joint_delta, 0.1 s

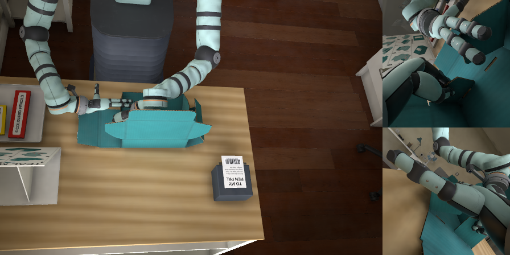R joints 31 25 -19 85 122 -83 -52, 465 -65 25, 0 56 -83, 0 83 56, 81, tips 102 5 40, 23 123 79, 4 128 86. L joints 57 16 -37 78 79 -80 -25, 552 -38 52, 27 0 -96, -1 100 0, 0, tips 11 -33 104, 17 -42 105, 3 -42 105. Torso joints 208. Base. Camera 1066 -64 1221, -40 21 -89, 7 98 19

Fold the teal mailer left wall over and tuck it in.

R522489499457502494483500t502504491i500503495m500500501 L499499499495501501498500t506474487i499518491m501511494 B500500500
